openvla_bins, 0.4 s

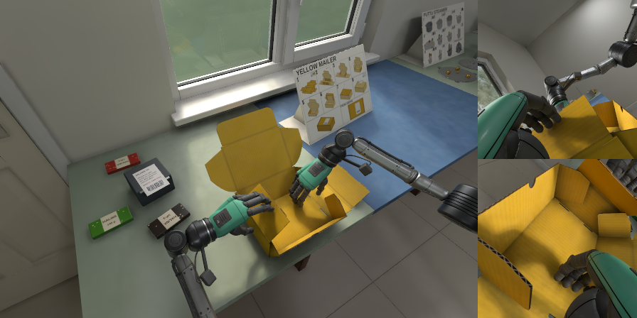R 228 124 806, 6 68 73, -86 41 -30, 62, tips 15 8 125, 21 86 125, 4 85 125, -12 86 122, -27 86 110. L 57 156 659, 69 16 70, -53 77 34, 72, tips 15 2 123, 21 -85 125, 4 -86 125, -12 -86 122, -27 -84 111. Base. Camera 679, -2 -71 -70

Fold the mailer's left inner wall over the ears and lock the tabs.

128 128 128 128 128 128 172 128 128 128 128 128 128 128 128 128 128 128 128 128 128 128 132 130 132 110 106 151 167 128 126 128 128 128 128 128 128 129 128 128 128 129 131 128 128 128 128
